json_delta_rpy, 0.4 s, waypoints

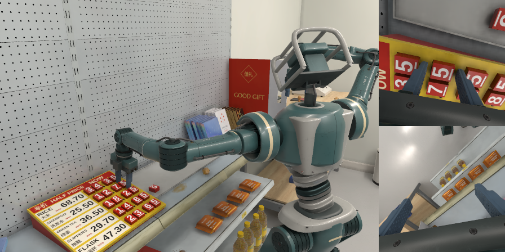R 347 -231 1262, 0 0 -100, 0 100 0, 110. L 329 656 989, 13 10 -99, -84 -51 -16, 50. Base. Camera -777 798 1561, 89 -35 -30, -38 -92 -4

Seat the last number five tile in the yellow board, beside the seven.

{"right": {"position": {"x": -0.2, "y": -0.1, "z": 0.6}}, "left": {"position": {"x": -9.2, "y": 3.8, "z": 50.0}, "rotation": {"roll": -0.1, "pitch": -0.2, "yaw": -0.1}, "grip": 0.50}, "base": {"forward": -0.1, "left": 0.0, "turn_left": 0.0}}
